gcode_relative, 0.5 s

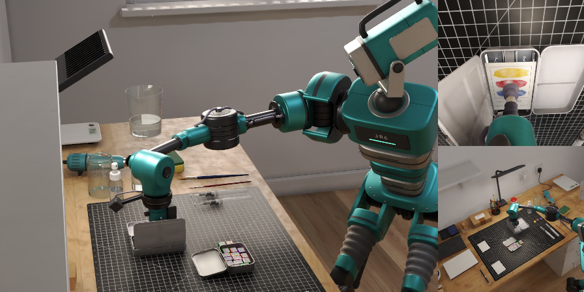R 622 -339 14, 0 0 -100, -55 -84 0, 40. Camera 1736 526 823, -78 -49 -38, -53 85 0

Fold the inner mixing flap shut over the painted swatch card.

G91 G1 X-5.4 Y3.3 Z37.3 A-0.4 B-0.6 C0.0 S40.0
